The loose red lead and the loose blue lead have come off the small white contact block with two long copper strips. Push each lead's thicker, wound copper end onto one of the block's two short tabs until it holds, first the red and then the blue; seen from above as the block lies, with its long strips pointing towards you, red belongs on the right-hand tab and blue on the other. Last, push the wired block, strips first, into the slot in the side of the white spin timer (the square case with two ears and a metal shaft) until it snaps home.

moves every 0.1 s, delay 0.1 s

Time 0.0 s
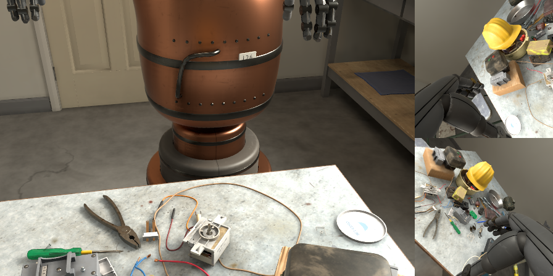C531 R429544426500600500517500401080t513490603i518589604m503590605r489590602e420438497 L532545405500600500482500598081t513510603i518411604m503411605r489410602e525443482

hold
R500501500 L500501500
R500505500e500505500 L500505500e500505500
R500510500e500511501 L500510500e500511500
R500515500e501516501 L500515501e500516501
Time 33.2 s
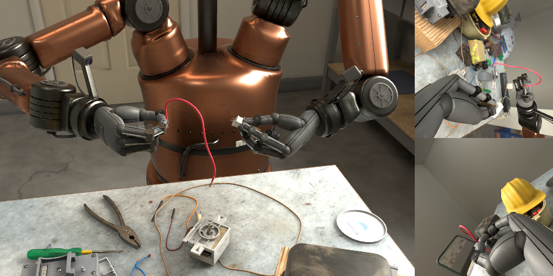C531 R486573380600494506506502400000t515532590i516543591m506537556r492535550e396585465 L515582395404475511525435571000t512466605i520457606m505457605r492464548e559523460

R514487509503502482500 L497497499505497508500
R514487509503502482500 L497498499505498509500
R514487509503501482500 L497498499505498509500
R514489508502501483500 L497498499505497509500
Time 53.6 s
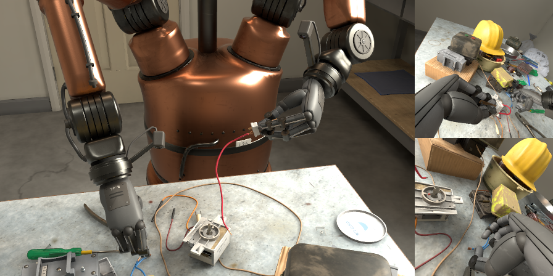C531 R473624373520598504521500402007t515525590i515554592m505536563r492534555e436526446 L523585400409540488477476594000t513466605i520457606m505457604r492464548e554503477

L500500500
hold
hold
R500504500500504500500
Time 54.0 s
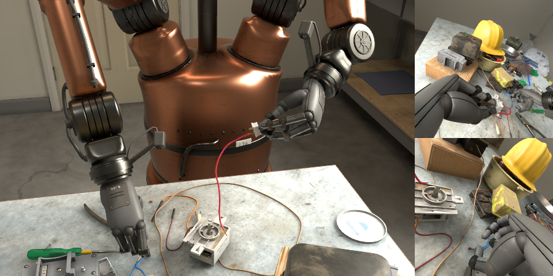C531 R473624373520598504521500402007t515525590i515554592m505536563r492534555e436526446 L523586400409540488477476594000t513466605i520457606m505457604r492464548e554503477

R500509500500508500500 Lt500493498i499503499m500504499
R501513500500508500500
R500513500500507500500
R499511500
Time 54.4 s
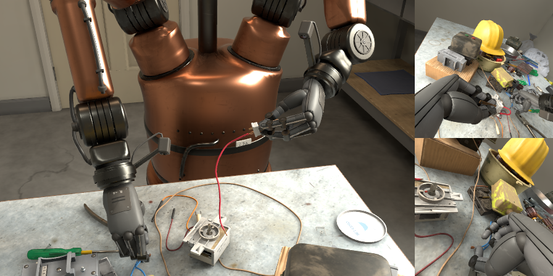C531 R473628373521598502511500401007t515525590i515554592m505536563r492534555e444526444 L523586400409540488477476594000t513466605i520457606m505457605r492464548e554503477

R500508500
hold
R500501501
hold
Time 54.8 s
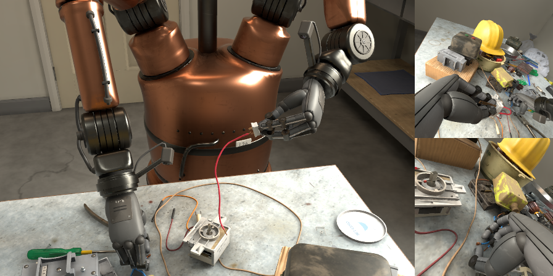C531 R473631372521598502509500400007t515525590i515554592m505536563r492534555e445527443 L523586400409540488477476594000t513466605i520457606m505457605r492464548e554503477

hold
hold
hold
hold
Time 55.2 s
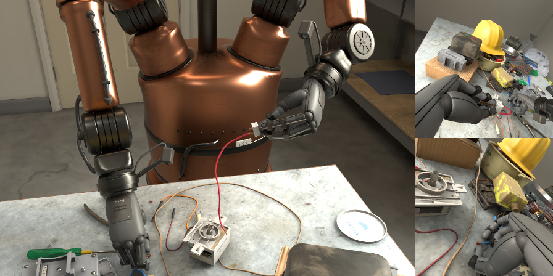C531 R473631373521598502509500400007t515525590i515554592m505536563r492534555e445527443 L523586400409540488477476594000t513466605i520457606m505457605r492464548e554503477

R500500500
R500501500
hold
R500501500
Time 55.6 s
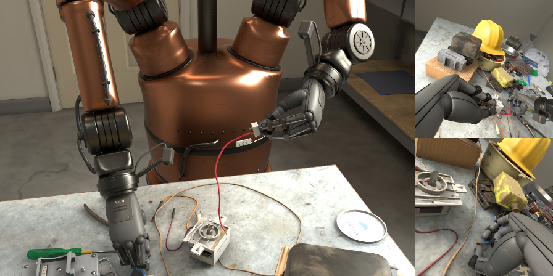C531 R473632373521598502509500400007t515525590i515554592m505536563r492534555e445527443 L523586400409540488477476594000t513466605i520457606m505457605r492464548e554503477

R500502500
hold
hold
Rt500500501i499500500
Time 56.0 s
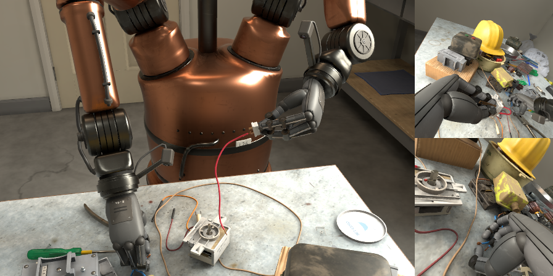C531 R473632372521598501509500400007t515525590i515554591m505536563r492534555e445528443 L523586400409540488477476594000t513466605i520457606m505457605r492464548e554503477

hold
hold
R500502500501499500500t500504500i501495500
R499502500501497500500
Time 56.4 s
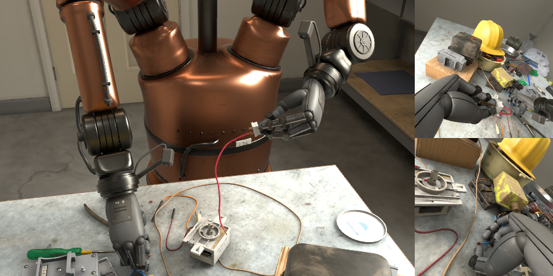C531 R473632373521598501509500400007t515525590i515554591m505536563r492534555e445528443 L523586400409540488477476594000t513466605i520457606m505457605r492464548e554503477

R499501500500496500500
R500501500500495500500i500496501
R500501500500495500500i500496501
R499501500501494500500t499502500i500496500
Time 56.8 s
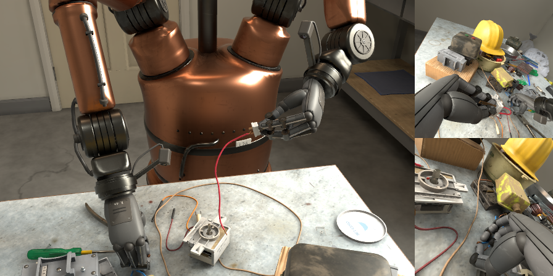C531 R473632372521598503514500401001t515529590i516548591m505536563r492534555e441529443 L523586400409540488477476594000t513466605i520457606m505457605r492464548e554503477

Rt500503501i501495500
R500502501500498500500t500504500i501495499
Rt500501500i500499500m500500499
Rt500503498i500496498m500500498r500500498
